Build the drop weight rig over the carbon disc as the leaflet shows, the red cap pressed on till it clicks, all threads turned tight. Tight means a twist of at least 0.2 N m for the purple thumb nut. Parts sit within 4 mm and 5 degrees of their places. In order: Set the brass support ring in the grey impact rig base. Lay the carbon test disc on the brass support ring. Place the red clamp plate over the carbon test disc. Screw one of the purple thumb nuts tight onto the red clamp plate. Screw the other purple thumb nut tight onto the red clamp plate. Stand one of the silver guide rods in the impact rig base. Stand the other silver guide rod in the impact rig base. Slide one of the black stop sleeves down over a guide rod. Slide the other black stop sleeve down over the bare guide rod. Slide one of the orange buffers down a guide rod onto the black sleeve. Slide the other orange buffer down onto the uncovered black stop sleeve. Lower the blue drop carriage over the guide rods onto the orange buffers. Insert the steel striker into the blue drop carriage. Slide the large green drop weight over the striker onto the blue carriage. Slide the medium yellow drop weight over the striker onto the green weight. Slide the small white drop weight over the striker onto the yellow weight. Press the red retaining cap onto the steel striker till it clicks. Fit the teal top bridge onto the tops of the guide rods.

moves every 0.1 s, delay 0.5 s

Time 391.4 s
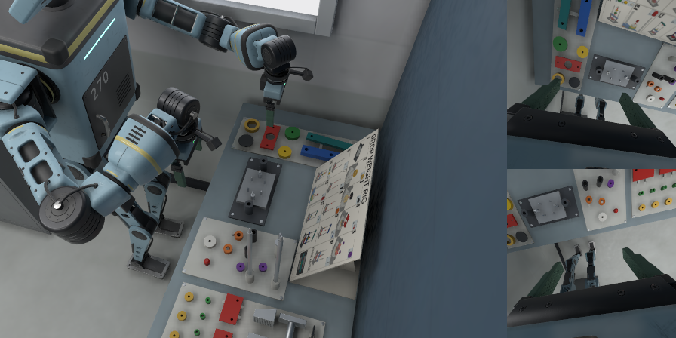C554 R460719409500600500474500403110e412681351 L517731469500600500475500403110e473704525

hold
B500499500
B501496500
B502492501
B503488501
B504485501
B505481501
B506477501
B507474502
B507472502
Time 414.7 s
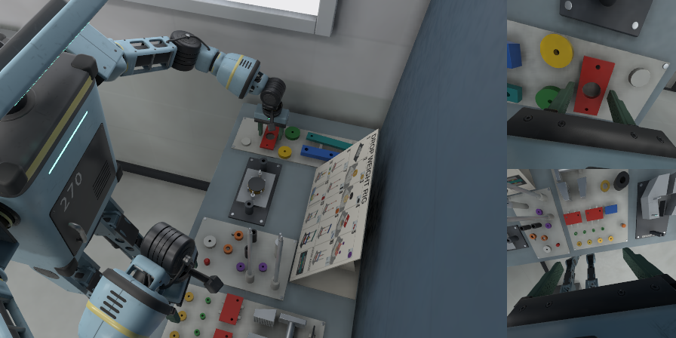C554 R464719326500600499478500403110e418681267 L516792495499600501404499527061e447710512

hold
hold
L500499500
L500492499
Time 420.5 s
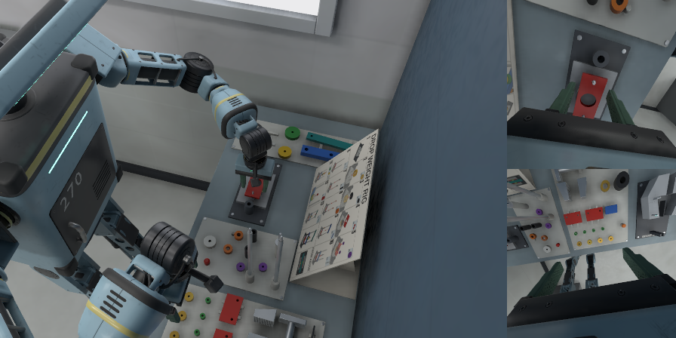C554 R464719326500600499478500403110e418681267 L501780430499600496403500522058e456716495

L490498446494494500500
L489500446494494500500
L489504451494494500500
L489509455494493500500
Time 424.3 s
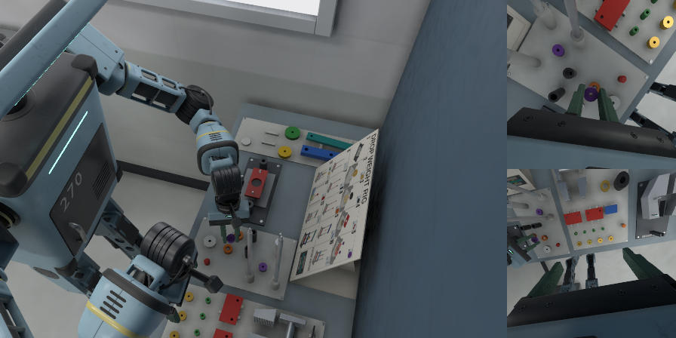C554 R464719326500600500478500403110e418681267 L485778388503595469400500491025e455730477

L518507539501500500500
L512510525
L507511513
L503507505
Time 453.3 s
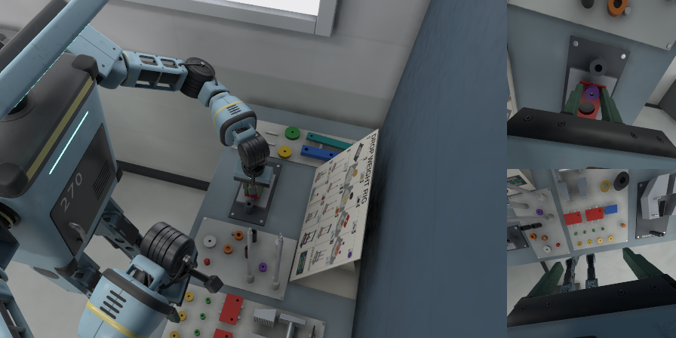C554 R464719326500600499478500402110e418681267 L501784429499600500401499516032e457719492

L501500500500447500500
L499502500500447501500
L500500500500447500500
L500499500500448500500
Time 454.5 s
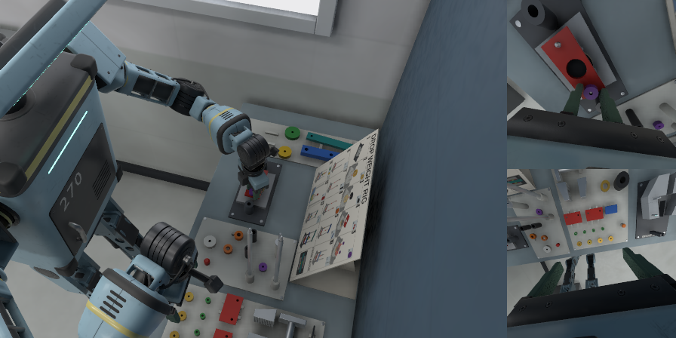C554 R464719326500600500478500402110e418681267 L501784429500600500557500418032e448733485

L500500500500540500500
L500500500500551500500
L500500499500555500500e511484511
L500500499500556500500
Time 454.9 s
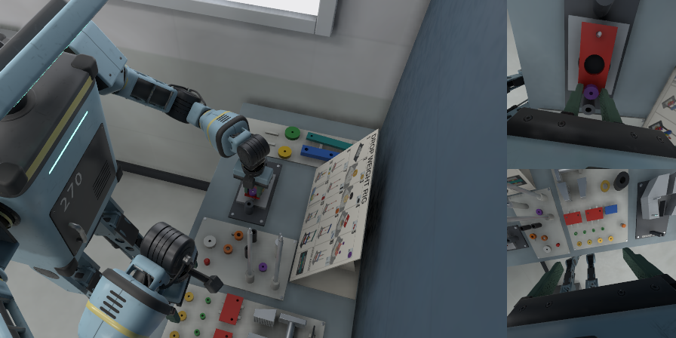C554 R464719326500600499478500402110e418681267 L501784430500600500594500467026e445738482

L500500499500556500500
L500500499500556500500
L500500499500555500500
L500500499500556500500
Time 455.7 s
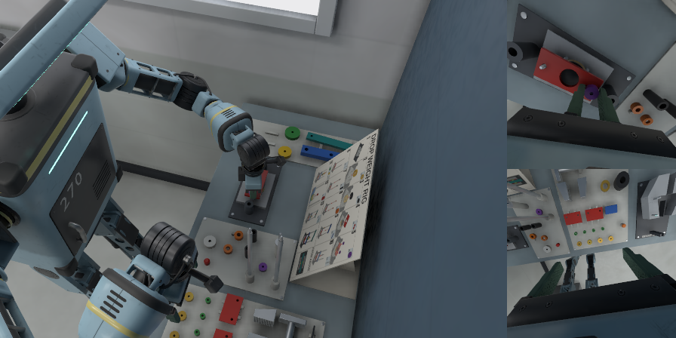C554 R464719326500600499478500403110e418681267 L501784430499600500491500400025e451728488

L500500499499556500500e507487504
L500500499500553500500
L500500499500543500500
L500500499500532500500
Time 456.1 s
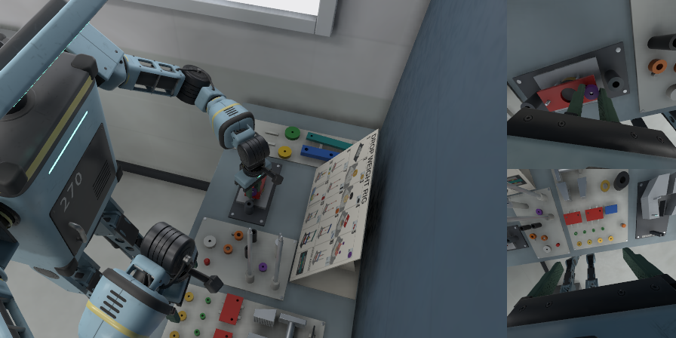C554 R464719326500600499478500403110e418681267 L501784430499600501421500439025e454723490

L500500499500526500500
L500500499499524500500
L500500499499524500500
L500500499500525500500
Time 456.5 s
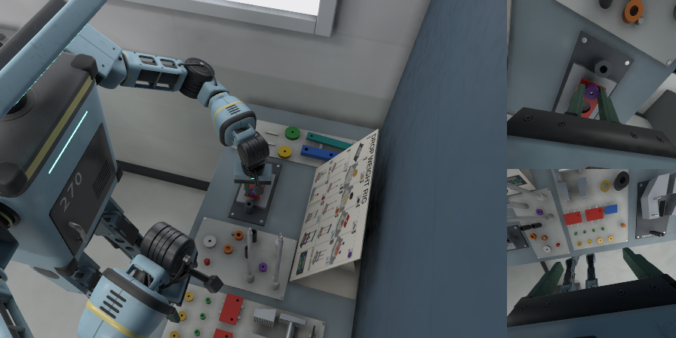C554 R464719326500600499478500403110e418681267 L501784430500600501403499523025e457718492

L500500499500525500500
L501500500500524500500
L502500500500524499500
L502500500500524499500
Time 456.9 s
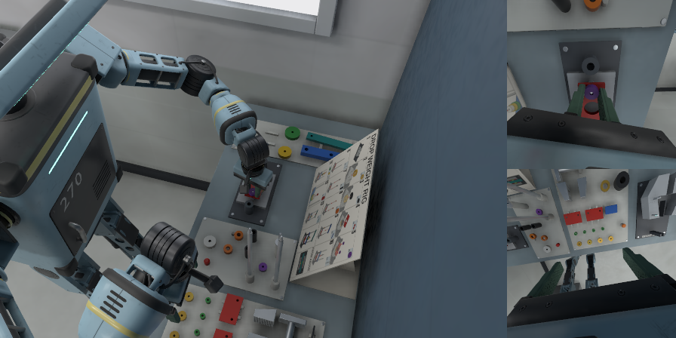C554 R464719326500600499478500403110e418681267 L501784430500600500416499554025e458717492

L502500500499525500500
L501500500499524500500
L501500499500518499500
L500500500500496500500
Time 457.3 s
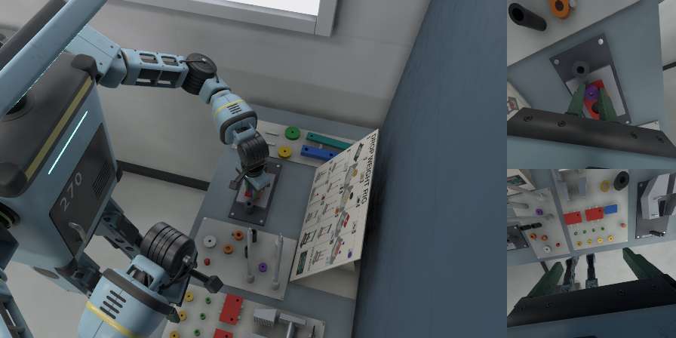C554 R464719326500600499478500403110e418681267 L500784429499600500441499581024e459715492

hold
hold
hold
hold
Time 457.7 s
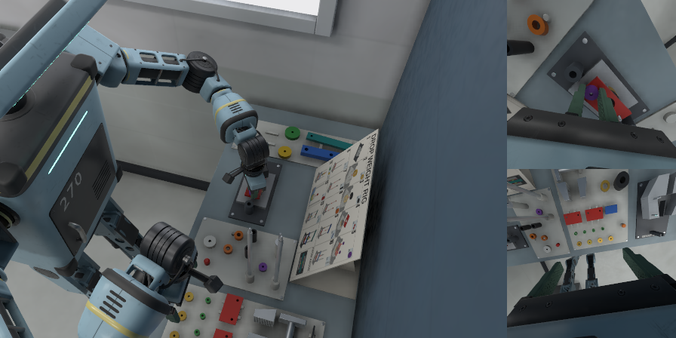C554 R464719326500600499478500403110e418681267 L500784430499600500472500596023e460714493

L500500500500504500500
L500500500500508500500
L500500500500507500500
hold
hold
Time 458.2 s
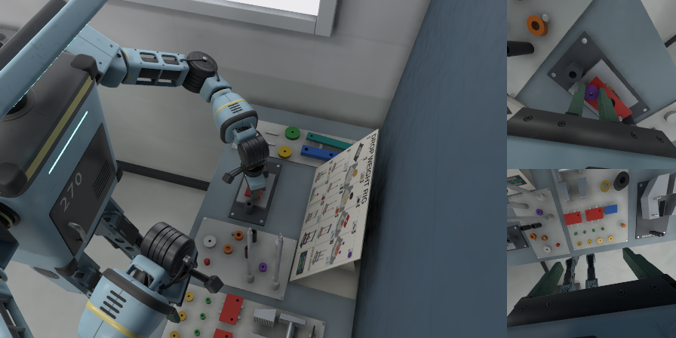C554 R464719326500600499478500403110e418681267 L500784430499600500470500595023e459714493

L500500500500506500500
L500500500500510500500
hold
L500500500500503500500
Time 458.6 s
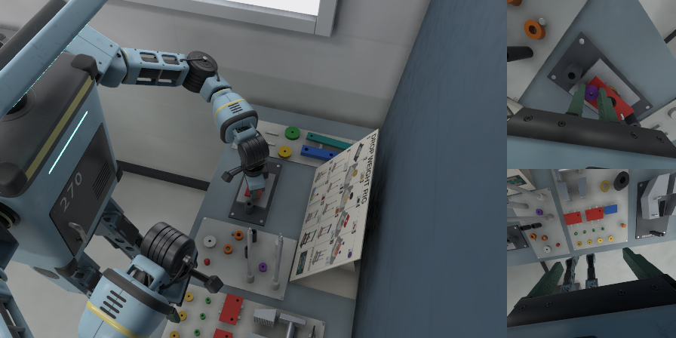C554 R464719326500600499478500403110e418681267 L500784430499600500476500597023e460714493

hold
hold
L500500500500501500510
hold
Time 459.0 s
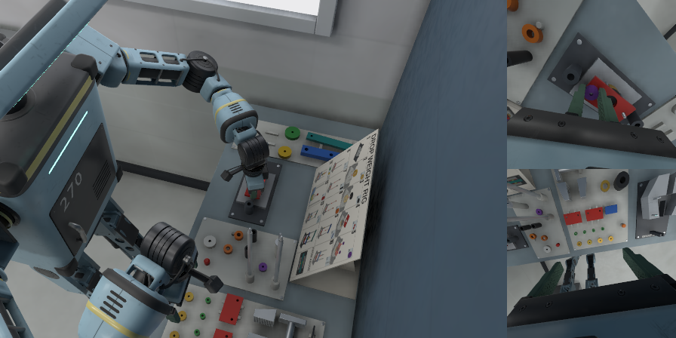C554 R464719326500600499478500403110e418681267 L500784430499600500483500599023e460713493

hold
hold
L500497499
L499491497500499501500
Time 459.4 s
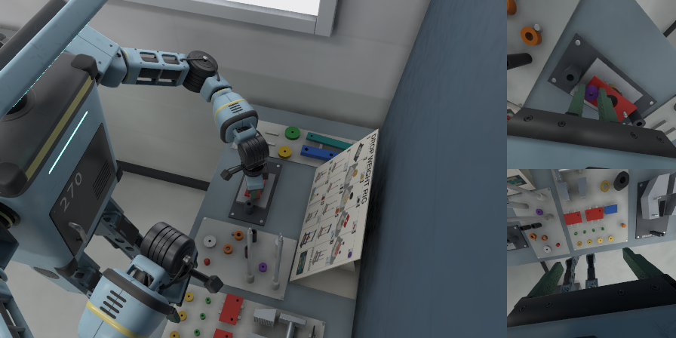C554 R464719326500600499478500403110e418681267 L500784430499600500485500599023e460713493

L496488491500495501500
L492489483499490502500
L490490474499486503500
L490491468499484504500
L492492463499482504506
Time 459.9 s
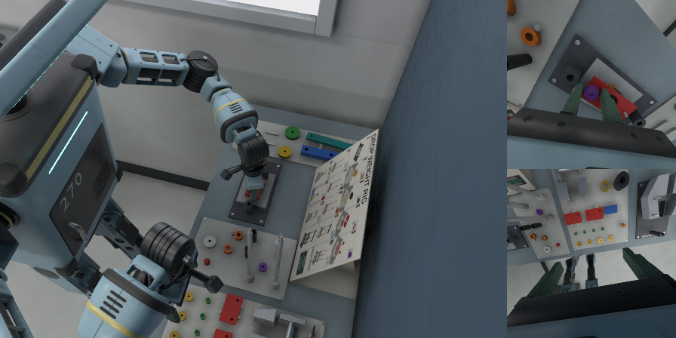C554 R464719326500600499478500403110e418681267 L500783430499600500485500599033e460713493

L495492461498481504500
L500492459498482504500
L505494456498482503500
L511495452498481502500
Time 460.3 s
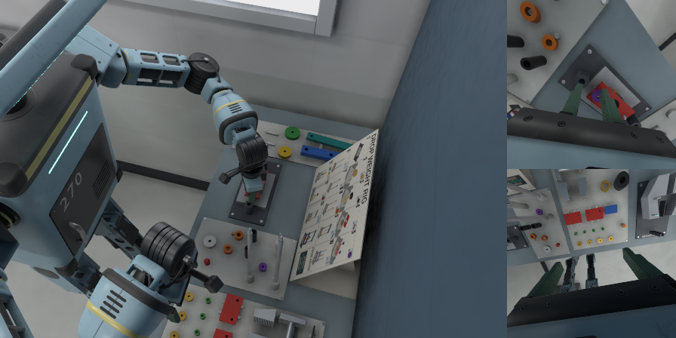C554 R464719326500600499478500403110e418681267 L497779423496600499472500596033e461713489

L516496451499481502500
L521499451499482502500
L525503451498482501500
L524509458499481500500
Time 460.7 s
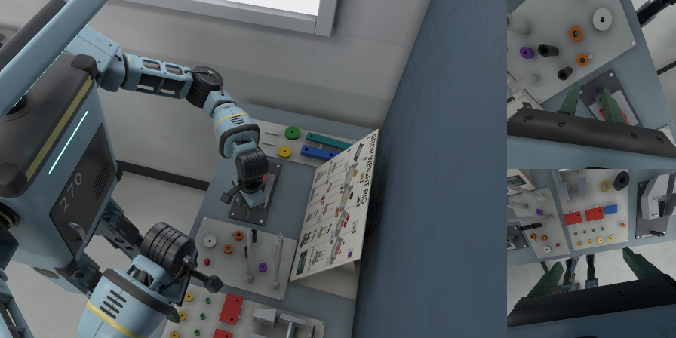C554 R464719326500600499478499403110e418681267 L496775404491599494445499584039e466717473

L521516466499481499500
L514524477499482499500
L506528489500483499500
L499526497500485499500
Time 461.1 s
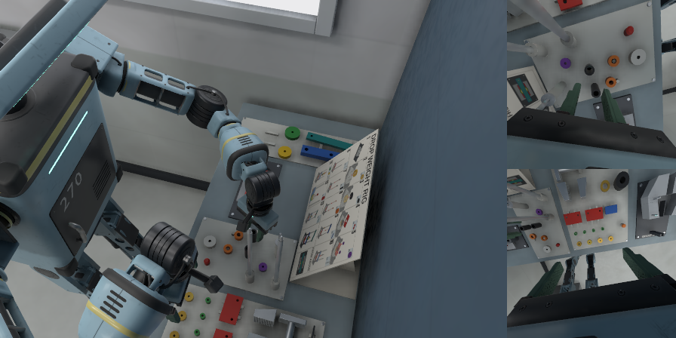C554 R464719326500600499478499403110e418681267 L502774385489599491426499567039e468716456

L495519501499490499500
L496511502499494500500
hold
L499501500
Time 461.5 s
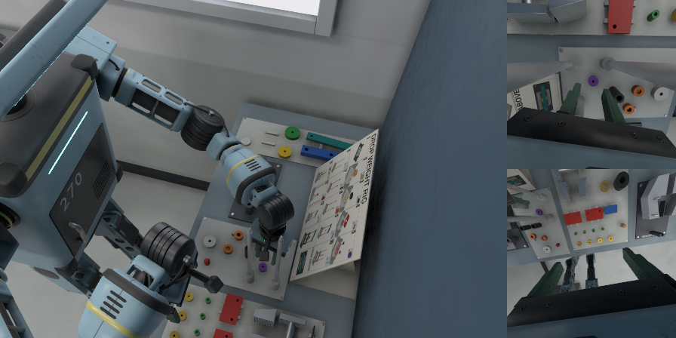C554 R464719326500600499478500403110e418681267 L511780370492599487411499545039e466715436

hold
hold
hold
L498505500500501500500
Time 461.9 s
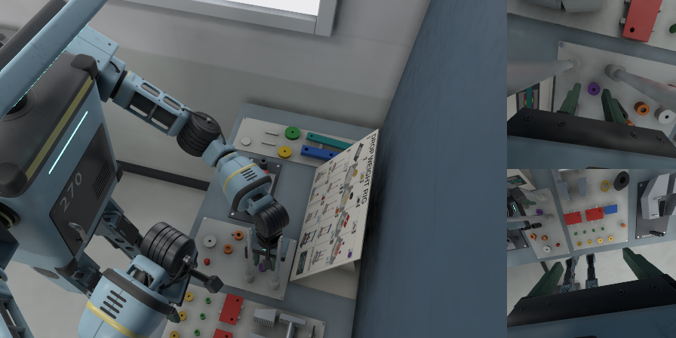C554 R464719326500600499478500403110e418681267 L509788370495599485404499530039e464719436

L497510500
L497513500
L499511500
L500507500
hold
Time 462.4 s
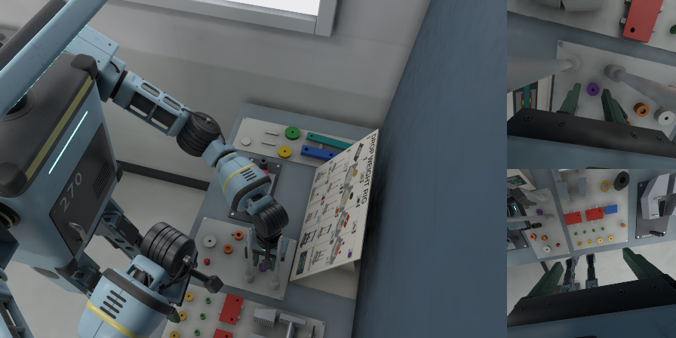C554 R464719326500600499478500403110e418681267 L509789370495599485404499529039e463719436

hold
L500500500500500499473
hold
hold
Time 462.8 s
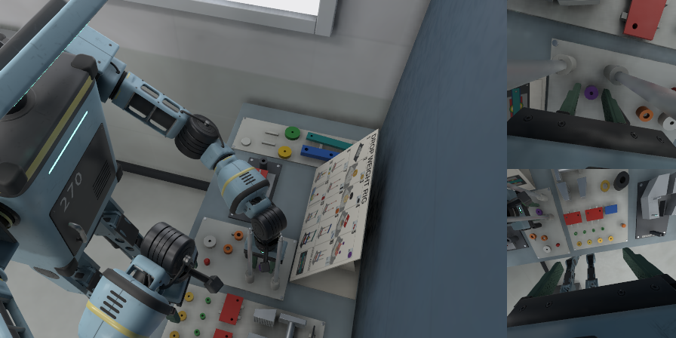C554 R464719326500600499478500403110e418681267 L508794370495599485405499530039e462721435

hold
L500498500
L500493500500501500500e504494502
L501488500500502500500e506493504
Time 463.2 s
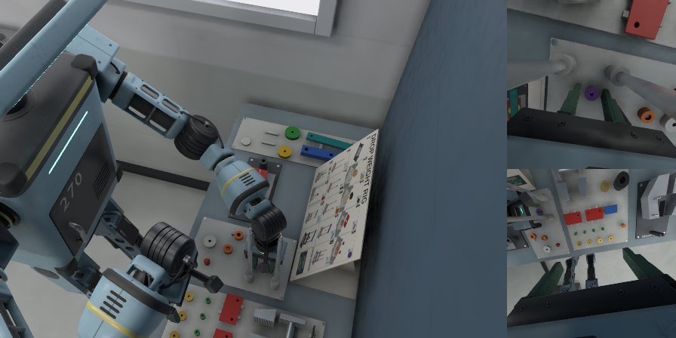C554 R464719326500600499478500403110e418681267 L508794370495599485405500530031e462721435

L500487501500505500500
L498491501500508501500
L500487502500513500500
L499485504500516500500
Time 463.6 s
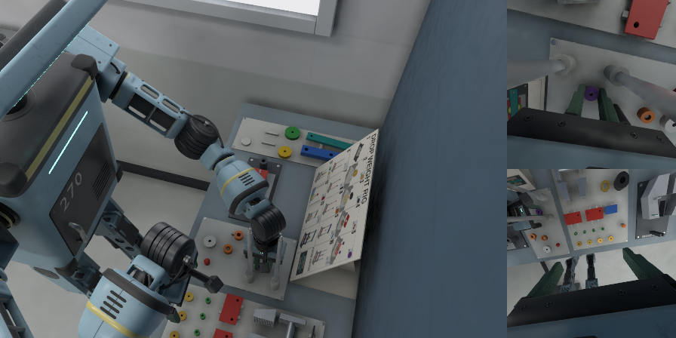C554 R464719326500600500478500403110e418681267 L508793370495599485405500531025e463720436

L497484507500517500500
L496481511500518500500
L495478518500516500500
L493476525500512501500
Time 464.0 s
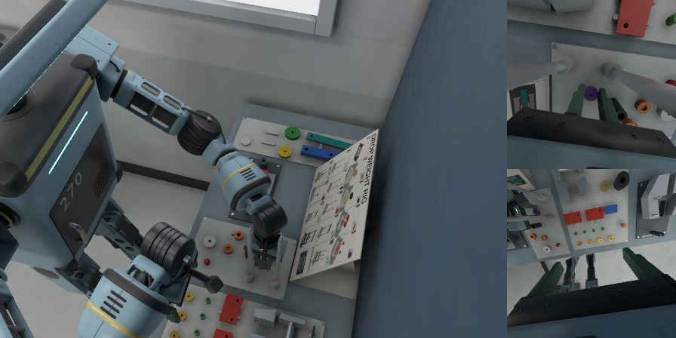C554 R464719326500600500478500402110e418681267 L508787370494599486409500542025e465718437

L491476534
L490476542500500500500
L489480547500494500500
L490484549500490501500
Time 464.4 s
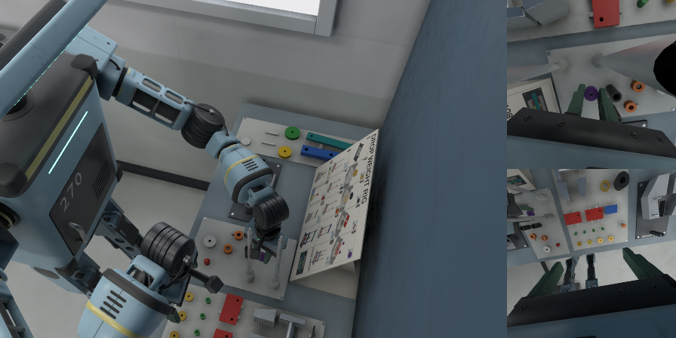C554 R464719326500600500478500403110e418681267 L507781374491599488421500561025e466716441

L492489550501488501500e491496552
L494493551501488501500
L498498552500490501500
L502504552500494500500
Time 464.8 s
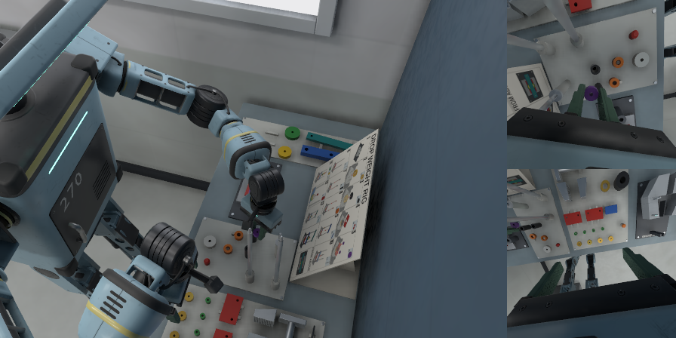C554 R464719326500600500478500403110e418681267 L503770389490599488425501566025e468716459

L506511551500499500500
L509517549500504500500
L511518547500504500500
L511515547501503500500
